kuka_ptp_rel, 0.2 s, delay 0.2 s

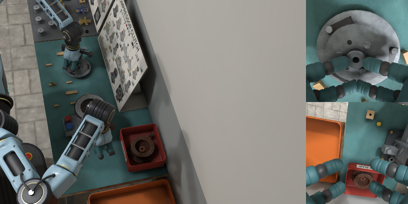R joints 115 82 -101 126 -79 99 129, 370 -314 237, 0 0 -100, -9 100 0, 32, tips 19 -24 109, 19 24 109, -19 24 110, -19 -24 109. L joints 91 52 -118 111 -100 65 -63, 417 209 19, 0 0 -100, -57 -82 0, 15, tips 19 14 107, 19 -17 109, -19 -5 107, -19 4 107. Torso joints 697. Base. Camera 135 -960 1553, 30 48 -82, 93 -35 13

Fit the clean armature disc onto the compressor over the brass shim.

R: PTP_REL {A1 -0.36, A2 0.01, A3 0.35, A4 -0.02, A5 -0.04, A6 0.03, A7 -0.02}
R: GRIP(32.5)
L: PTP_REL {A1 3.26, A2 -2.54, A3 1.64, A4 1.96, A5 3.22, A6 2.95, A7 3.25}
L: GRIP(0.5)
